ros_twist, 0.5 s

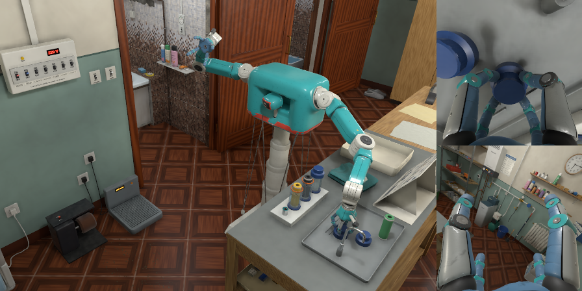R 413 -291 1446, 90 44 -7, 39 -86 -33, 126, tips 0 -73 123, 72 0 123, 0 72 123, -72 0 123. L 425 652 866, -1 0 -100, 100 10 -1, 46, tips 0 29 123, 28 0 124, 0 -31 123, -31 0 123. Base. Camera 1658 1071 1996, -61 -60 -52, -71 71 2

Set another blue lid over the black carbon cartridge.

right_twist: {linear: {x: 0.000, y: 0.000, z: 0.000}, angular: {x: 0.00, y: 0.00, z: 0.00}}
right_gripper: {position: 0.126}
right_thumb: {thumb_x: 0.000, thumb_y: 0.000, thumb_z: 0.000}
right_index: {index_x: 0.000, index_y: 0.000, index_z: 0.000}
right_middle: {middle_x: 0.000, middle_y: 0.000, middle_z: 0.000}
right_ring: {ring_x: 0.000, ring_y: 0.000, ring_z: 0.000}
left_twist: {linear: {x: -0.016, y: -0.050, z: 0.123}, angular: {x: 0.00, y: 0.00, z: 0.05}}
left_gripper: {position: 0.027}
left_thumb: {thumb_x: 0.000, thumb_y: -0.036, thumb_z: -0.015}
left_index: {index_x: -0.042, index_y: 0.000, index_z: -0.022}
left_middle: {middle_x: 0.000, middle_y: 0.049, middle_z: -0.022}
left_ring: {ring_x: 0.049, ring_y: 0.000, ring_z: -0.023}
cmd_vel: {linear: {x: 0.000, y: 0.000}, angular: {z: 0.000}}
